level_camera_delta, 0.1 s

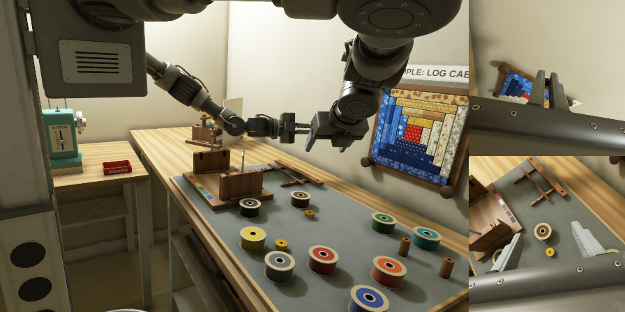R 238 193 704, -1 71 71, 100 -1 2, 76. L 302 224 1054, 100 0 2, -1 -94 34, 8. Base. Camera 1206, 1 31 95, 100 -4 0

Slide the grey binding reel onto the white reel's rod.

R471521448481500500501 L500500500500500500492
